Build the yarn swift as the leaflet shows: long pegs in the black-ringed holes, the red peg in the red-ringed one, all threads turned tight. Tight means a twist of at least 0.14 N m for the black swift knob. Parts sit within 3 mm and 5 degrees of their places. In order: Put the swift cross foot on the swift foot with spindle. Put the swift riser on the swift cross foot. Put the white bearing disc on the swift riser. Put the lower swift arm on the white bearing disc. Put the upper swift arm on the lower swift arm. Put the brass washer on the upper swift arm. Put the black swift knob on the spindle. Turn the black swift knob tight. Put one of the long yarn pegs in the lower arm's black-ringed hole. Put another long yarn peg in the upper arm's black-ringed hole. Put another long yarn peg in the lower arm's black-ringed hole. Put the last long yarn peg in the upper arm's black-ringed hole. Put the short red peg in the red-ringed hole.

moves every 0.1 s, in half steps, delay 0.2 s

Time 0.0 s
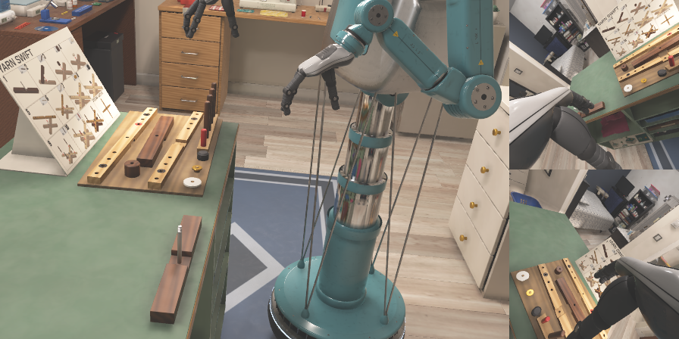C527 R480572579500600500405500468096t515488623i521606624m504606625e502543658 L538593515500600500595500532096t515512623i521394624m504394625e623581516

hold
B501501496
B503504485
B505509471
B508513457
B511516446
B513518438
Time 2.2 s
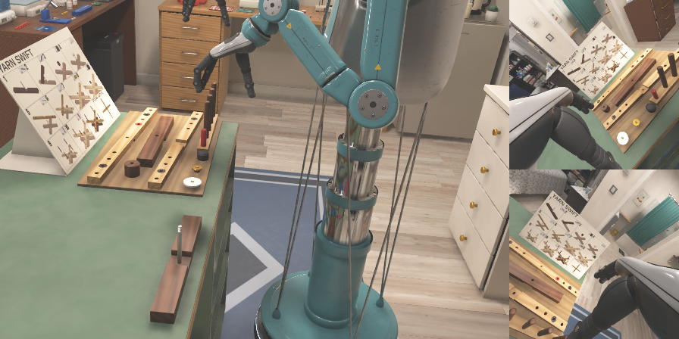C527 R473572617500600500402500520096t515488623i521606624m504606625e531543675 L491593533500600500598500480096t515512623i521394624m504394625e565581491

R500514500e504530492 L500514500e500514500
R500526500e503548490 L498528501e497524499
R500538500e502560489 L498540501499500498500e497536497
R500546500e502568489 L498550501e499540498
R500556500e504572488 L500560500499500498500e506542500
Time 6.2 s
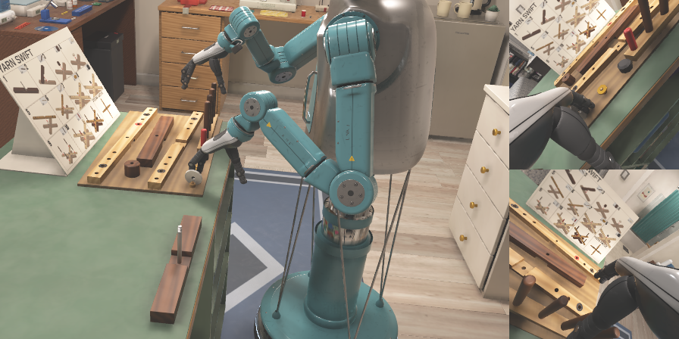C527 R473621617500600500402500520096t515488623i521606624m504606625e530613664 L490649533510599498597490480096t515512623i523395624m506393625e561630492

R524460581e520480563 L435474563501494504500t500485501i500512500m500513500
R530456591e526466582 L426474573501494504500t500490501i500501500m500507501
R531454595e533454594 L425476577501494504500t500489501i500504500m500505500
R534454596e544438603 L423478578502494506500t500498500i500502500m500502500e405488554
R537458595e562424610 L423480578500494506500t500498500i500504500m500504500e402476534
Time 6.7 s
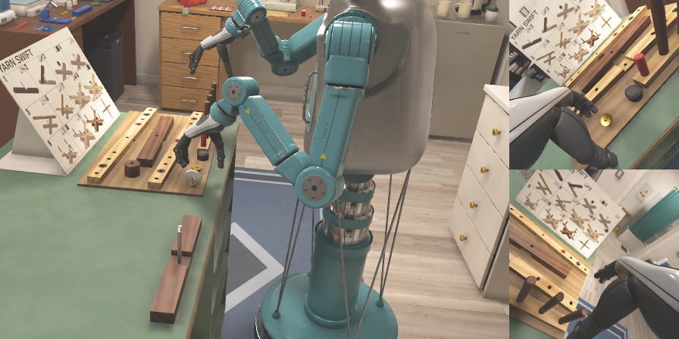C527 R479612637500600500402500520096t515488623i521606624m504606625e537606682 L475644548508600499598492484074t515497625i524408626m506408625e539633508

R541460594e580414608 L421484576500494506500t500495500i500503500m500505500e406468533
R546464594e596416594 L421488576502494506500t501479498i499510500m500512499e411462531
R550468595 L426492574502494506500t500500499i500501500m500501500e415454523
R552474590 L434496565502494506500t500507499e423452516
R541482564 L457500540t499512500e450466509
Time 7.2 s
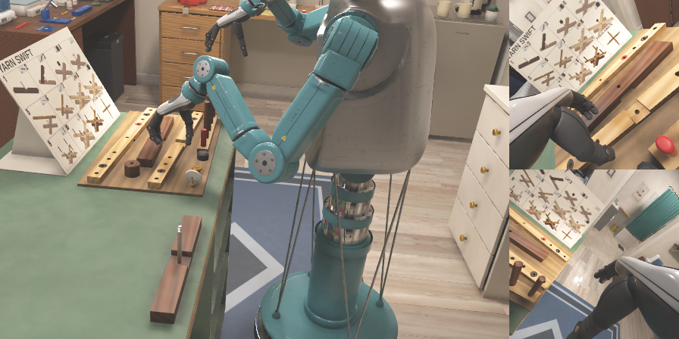C527 R490601662500600500402500520096t515488623i521606624m504606625e559586707 L454639569504600499599496490051t516483625i523417626m506418625e514624518

R528492539 L479500518e477484502
R521496524 L490502508503500501500m500499500e491492499
R519498525 L494502506e493494498
R520498527 L494502508e493494498
R520498527e570390507 L492500507501498502500e492494501
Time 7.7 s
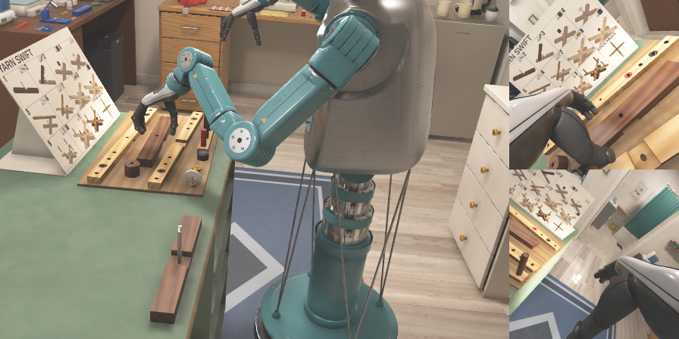C527 R499597675500600500402500520096t515488623i521606624m504606625e577574714 L446639577502600499600498492066t515494624i524413626m506413625e507619519

R521496522e576332493 L492500507e492492501
R531498529500500500500e577326471
R540500537
R546500547 L500500500
R553506554
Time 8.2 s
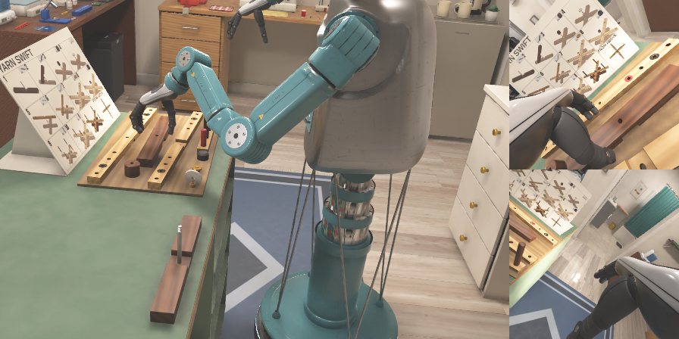C527 R505597682501600501402501520096t515488623i521606624m504606625e596539710 L444639578501600500600499493066t515494624i524413626m506413625e505617519

R561514559
R552520552
R532526531
R513522514
R504512505
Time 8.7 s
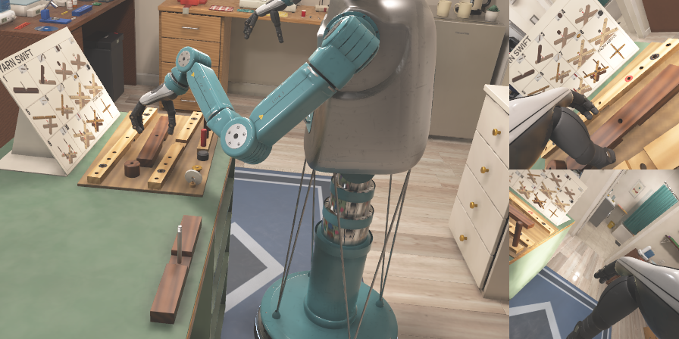C527 R519600696500600500402500520096t515488623i521606624m504606625e611528700 L444639578501600500600499493066t515494624i524413626m506413625e505617519

hold
hold
hold
hold
Le479478478
Le460458459
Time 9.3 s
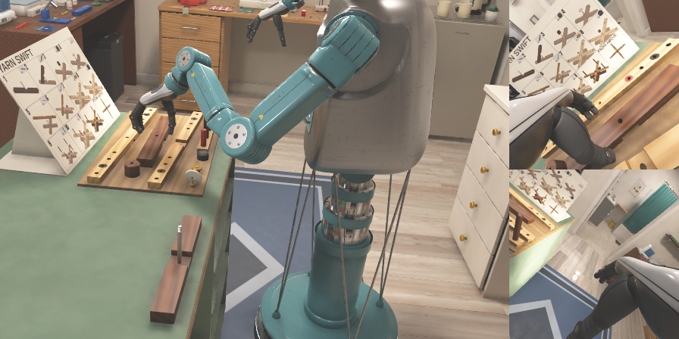C527 R520602697500600500402500520096t515488623i521606624m504606625e611528700 L444639578501600500600499493066t515494624i524413626m506413625e505617519

L497500499e453446455
Le455442461
Le458438466
Le462436471
Le464434476
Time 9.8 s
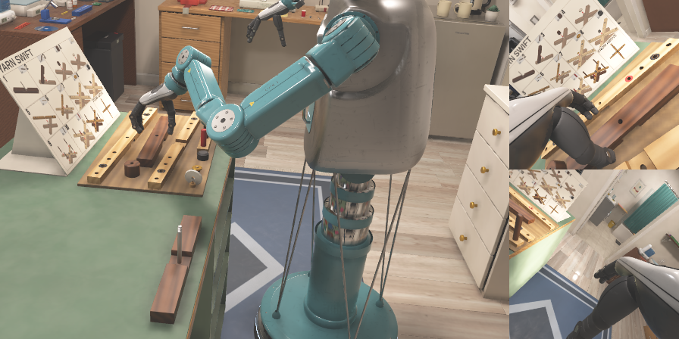C527 R520602697500600500402500520096t515488623i521606624m504606625e611528700 L444639578501600499600499493066t515494624i524413626m506413625e494604509

Le466432480
Le468430488
Le472428493
L502498499e474426498
Le477426502
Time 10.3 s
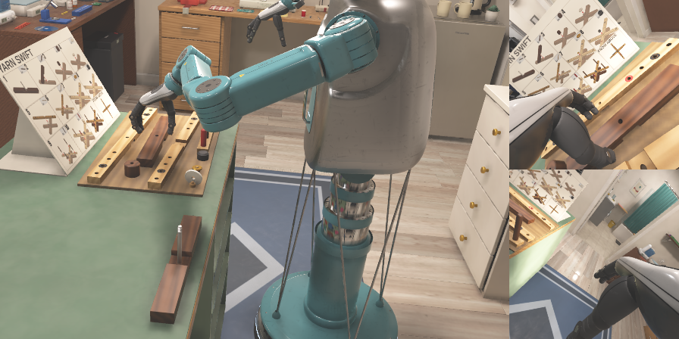C527 R520602697500600500402500520096t515488623i521606624m504606625e611528700 L444639578501600500600499493066t515494624i524413626m506413625e485586505

Le480426509
Le484426514
Le488434519
hold
hold
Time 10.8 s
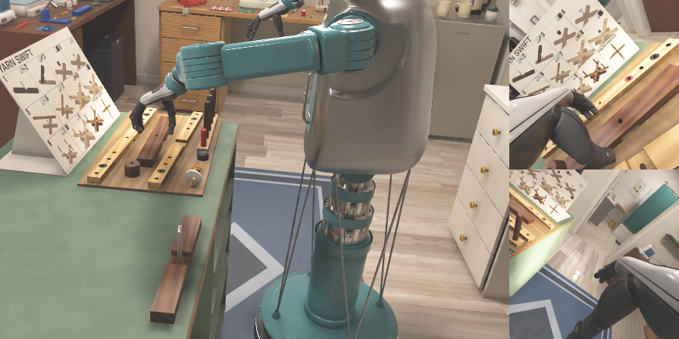C527 R520602697500600500402500520096t515488623i521606624m504606625e611528700 L444639578501600500600499493066t515494624i524413626m506413625e481567508

hold
L497514497t500496500i500502500m500503500
L496528495t500494500i500504500m500505500
L495540493i500504500m500505500e501516504
L496542495501500502500t500495500i500504500m500505500
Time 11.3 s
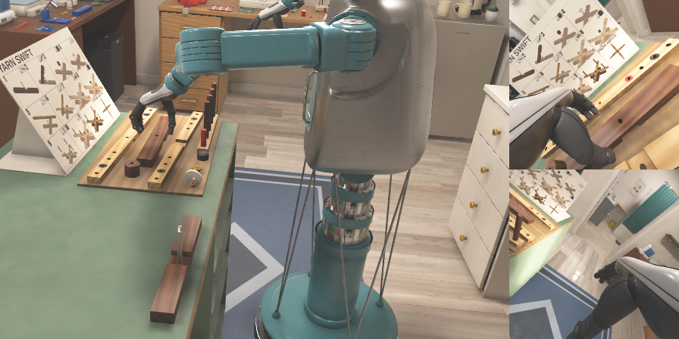C527 R520602697500600500402500520096t515488623i521606624m504606625e611528700 L444641578501600500600499493063t515492624i524414626m506414625e481568508

L499536498t500496500i500505500m500505500
L500528500t500496500i500505500m500505500
Lt500496500i500505500m500505500
L500504500t500496500i500505500m500505500
Lt500496500i500506500m500505500
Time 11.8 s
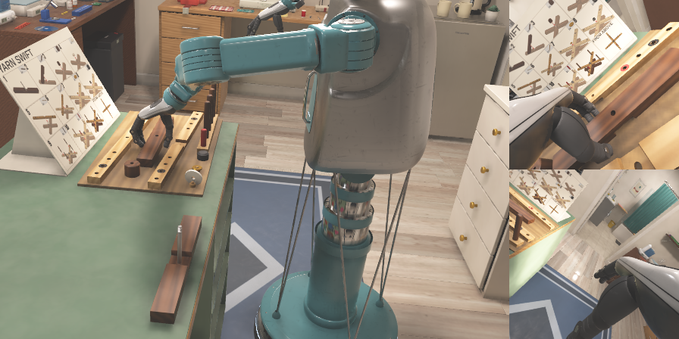C527 R520602697500600500402500520096t515488623i521606624m504606625e611528700 L443650577500600500600500493049t515485624i524421626m506422625e481572509

Lt500496500i500506500m500505500
Lt500496500i500506500m500505500
Lt500496500i500506500m500505500
Lt500493499i500504499m500503499
Lt502477494i499510497m500509496
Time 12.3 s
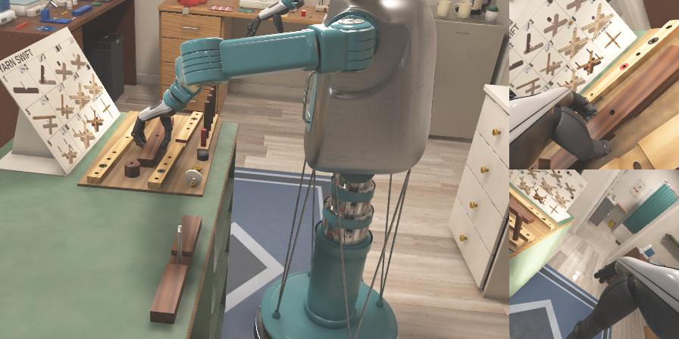C527 R520602697500600500402500520096t515488623i521606624m504606625e611528700 L443650577500600500600500493038t515481624i524429626m506429626e481572509

Lt503463487i498517494m499516493
L500490500t504461486i498519494m499517493
L499470498t504461486i497521494m499519493
L504452482500494500500
L513446457500484500500t504461485e503466461
L522450431500476500500e510466444
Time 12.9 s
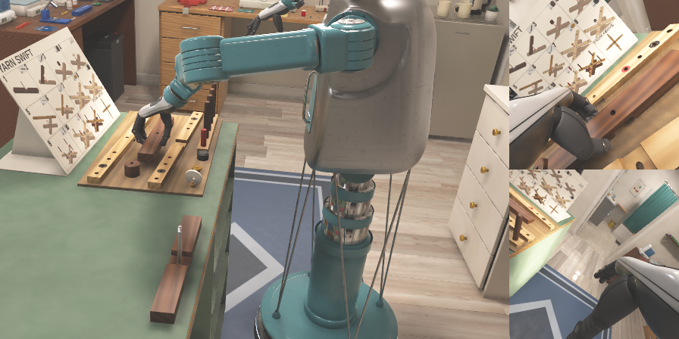C527 R520602697500600500402500520096t515488623i521606624m504606625e611528700 L443645576500600500600500495034t515479624i523430625m506430625e481569507

L528458412500470500500e518474430
L531462400503464501500e525478421
L532464398503464501500e531480424
L534466397500464500500e535482424
L534466397500464500500e540484427
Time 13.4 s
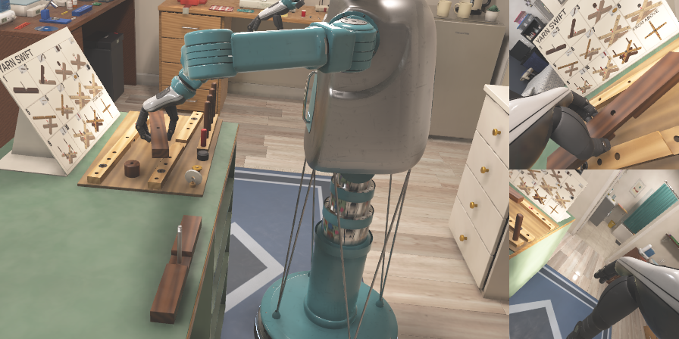C527 R520602697500600500402500520096t515488623i521606624m504606625e611528700 L451634553499600501598501522034t515478624i523430626m506430625e486562489

L533470395500464500500e546490427
L533472395500466500500e554490424
L533476395500470500500e563494425
L533478393500472500500e572494426
L535482393500470500500
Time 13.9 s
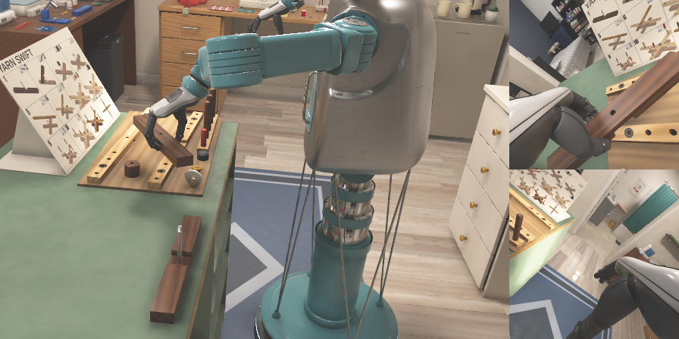C527 R520602697500600500402500520096t515488623i521606624m504606625e611528700 L460626526498600502587501550034t515478624i523430626m506430625e500559469

L534486397500470500500
L532486402500468500500
L529488407500466500500
L530492409500462500500
L528494410500460500500
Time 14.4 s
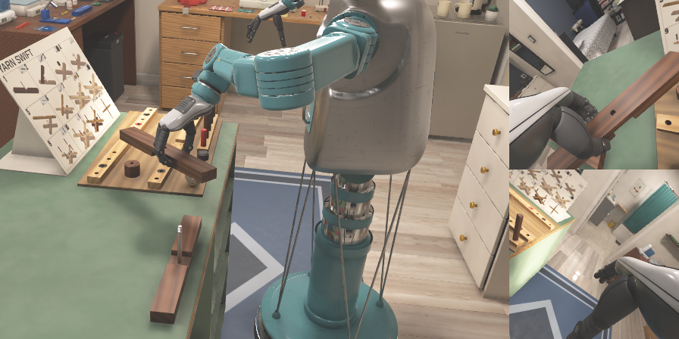C527 R520602697500600500402500520096t515488623i521606624m504606625e611528699 L469622500497600502569501572034t515478624i523430626m506430625e521561454

L530494409500460500500
L531494407501462502500
L532494402501462502500
L533494400501462502500
L533496401500462500500t503461485
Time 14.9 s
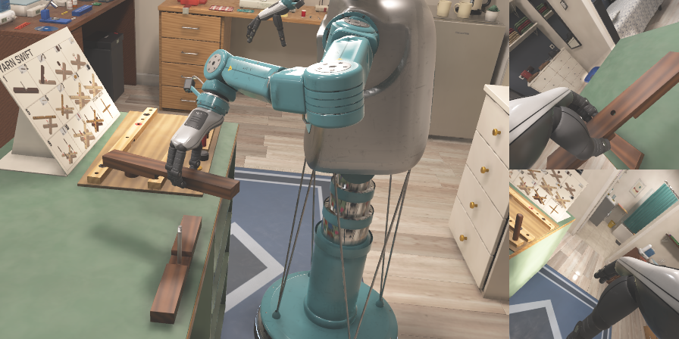C527 R520602697500600500402500520096t515488623i521606624m504606625e611528700 L477621475496600502539500592034t515478624i523430626m506430625e541563447

Re501500502 L530498405500464500500e562514495
L525498419500472500500
L518498443499480503500
L512498468498488501500
L506498487
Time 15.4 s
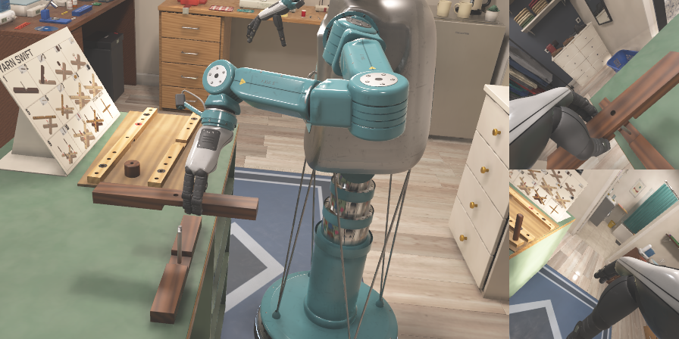C527 R520602697500600500402500520096t515488623i521606624m504606625e611528700 L484620453495600501512499599034t515478624i523430626m506430625e555565446

hold
L500500500
hold
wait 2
L503514501501500504500
L504532501
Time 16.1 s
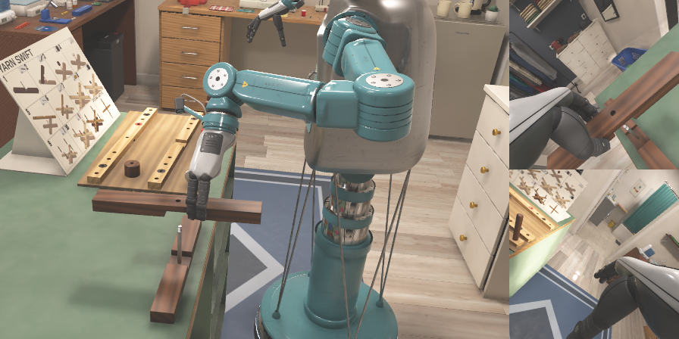C527 R520602697500600500402500520096t515488623i521606624m504606625e611528700 L485620451496600500510500600034t515478624i523430626m506430625e556565446

L504538501501498504500
L503534501501498504500
L503528501501500504500
L503524501
L500520500
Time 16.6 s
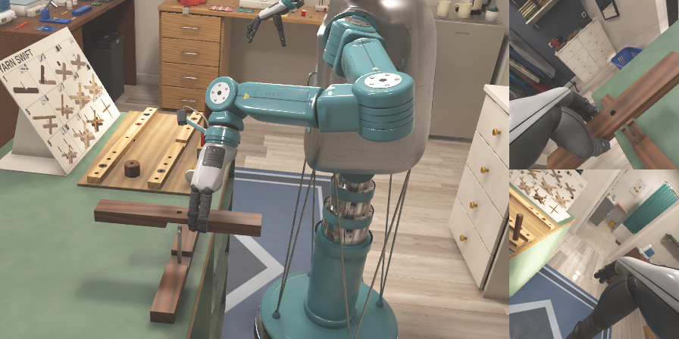C527 R520602697500600500402500520096t515488623i521606624m504606625e611528700 L486628451493600501509499600034t515478624i523430626m506430625e556565446

L500518500
L500510500
hold
hold
L500518500
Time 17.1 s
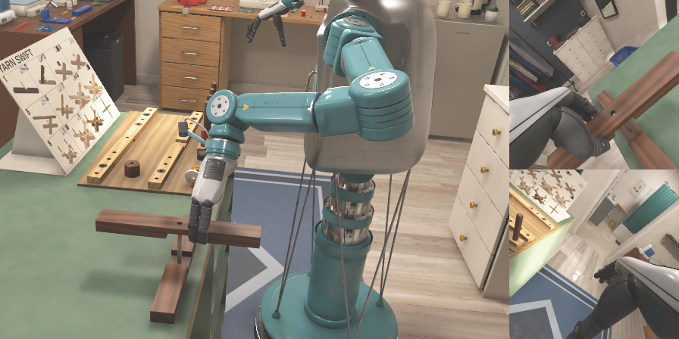C527 R520602697500600500402500520096t515488623i521606624m504606625e611528700 L486633451492600502509499600034t515478624i523430626m506430625e556565446

L500538500
L500550500e480502503
L500554500e476502504
L500548500
L500538500
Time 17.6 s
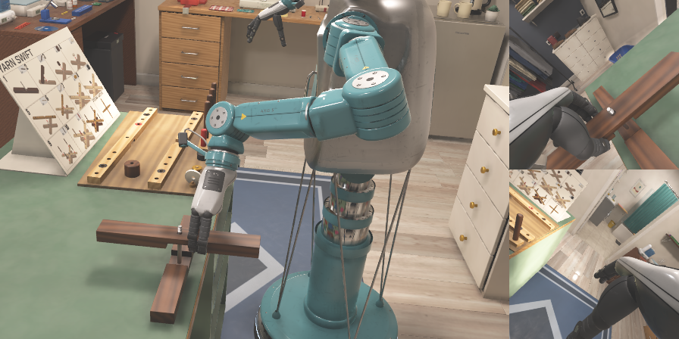C527 R520602697500600500402500520096t515488623i521606624m504606625e611528700 L486641451493600502509499600034t515478624i523430626m506430625e551565446

L500522500
hold
hold
hold
L501500502
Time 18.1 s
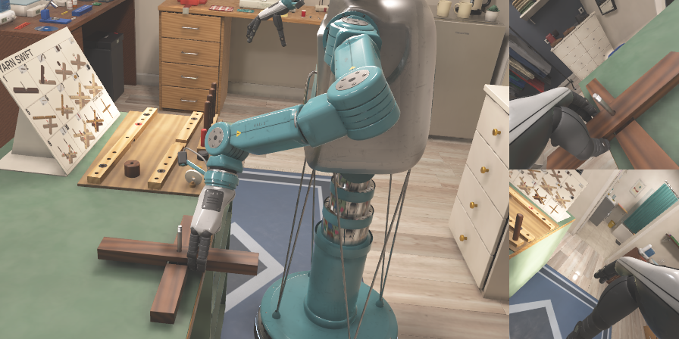C527 R520602697500600500402500520096t515488623i521606624m504606625e611528700 L486648451492600502509499600034t515478624i523430626m506430625e548565446

L501502502
L500506500
L500508500
L500512500
L500514500
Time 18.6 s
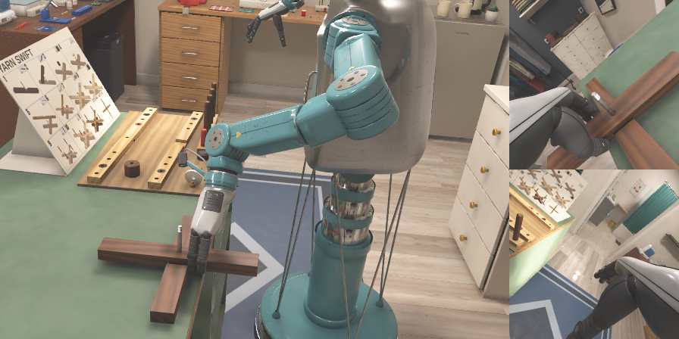C527 R520602697500600500402500520096t515488623i521606624m504606625e611528700 L486649451492600502509499600034t515478624i523430626m506430625e547565446

L500512500e483494500
L500506500
L500502500500500500500
hold
hold
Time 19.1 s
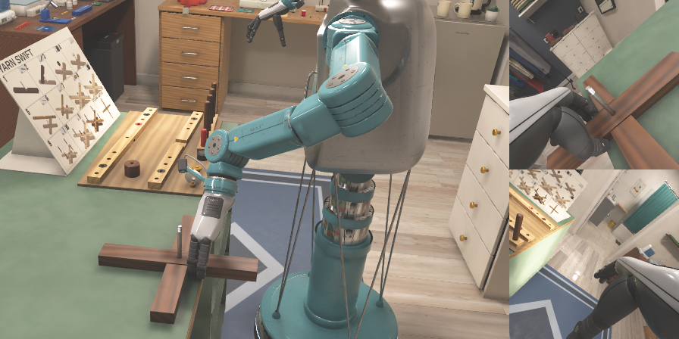C527 R520602697500600500402500520096t515488623i521606624m504606625e611528700 L486652451493600502509499600034t515478624i523430626m506430625e545564446

Lt501479494i499511497m500509497
L499496503t500501500i500501500m500501500
Li500499500m500499500
L500492500t500501500i500498500m500498500
L500478500t500501500i500498500m500498500
L501458502t500501500i500497500m500498500
L498434507t500507500i500493500m500492500
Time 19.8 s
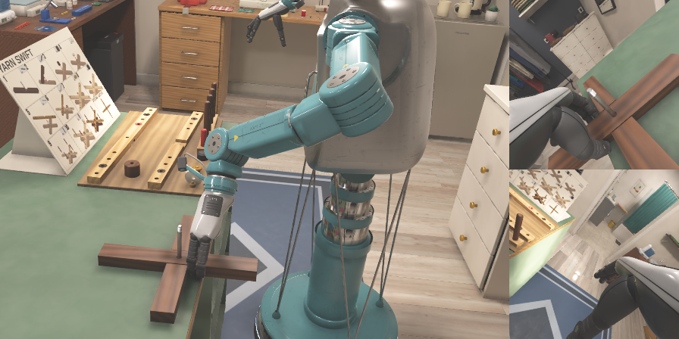C527 R520602697500600500402500520096t515488623i521606624m504606625e611528700 L485650451492600502509499600039t514482624i523427626m506428625e546564446

L492416513t501511500i500488500m500487500
L481414532499508498500t501510500i500489500m501488500
L470424553499516498500m501493500
R500500500 L458446574499526498500t500502500i501497500
L450470587499532498500
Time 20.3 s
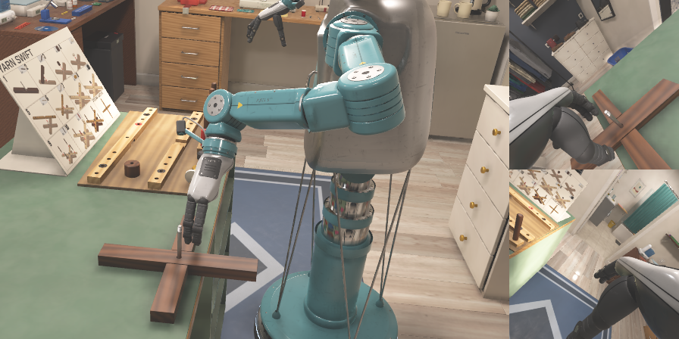C527 R520602697500600500402500520096t515488623i521606624m504606625e611528700 L482630458493600502515499599063t515492625i523414626m506414625e549563446

L448488592497534497500
L448498594497532499500
L446504595499528498500
L446508593499526498500
L448512592499526498500
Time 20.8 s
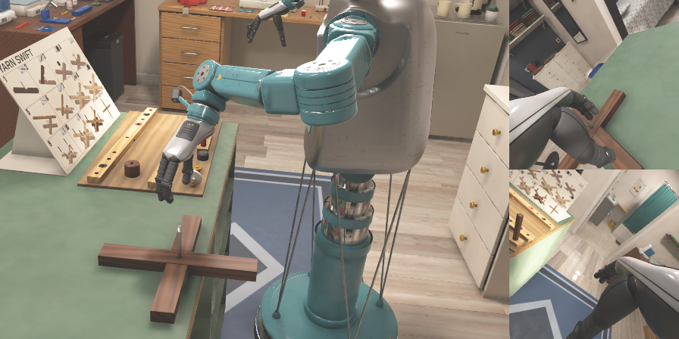C527 R520602697500600500402500520096t515488623i521606624m504606625e611528700 L468626482495600501542501591064t515493624i524414626m507414625e528562451

L448514592499524498500e415496547
L448514594499528498500e419498554
L448514592500532500500e430500554
L448518592499536498500e437504556
L448518592499536498500e440504559
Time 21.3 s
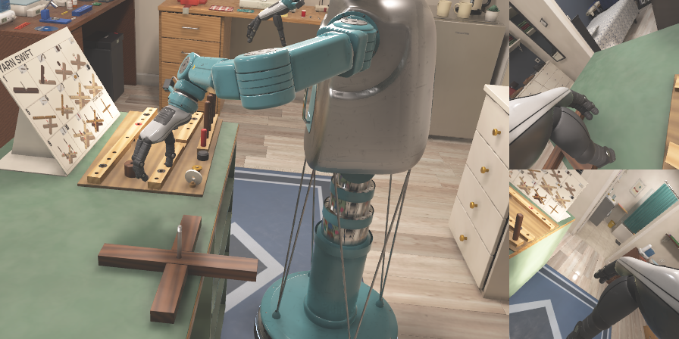C527 R520602697500600500402500520096t515488623i521606624m504606625e611528700 L454630506497600501563501577064t515493624i524414626m507414625e506563464

L448520592499536498500e445506561
L449520590500534500500e452508561
L454520586500532500500e458508561
L459518576500528500500
L467514558500520500500
